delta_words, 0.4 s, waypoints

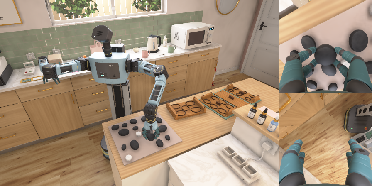R -863 736 1389, 0 100 0, 99 0 -15, 112, tips 19 -66 131, 19 66 131, -19 66 131, -19 -66 131. L 43 841 778, 0 100 -1, -100 0 1, 42, tips 19 29 130, 19 -29 131, -19 -28 131, -19 27 131. Base. Camera 916, -2 54 84, 100 4 0

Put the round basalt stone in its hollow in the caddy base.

R right 1 up 1 L right 107 up 17 away 115 tipaway 1 ccw 1 close 15t500486496i500523493m500522493r500479493 B500500500
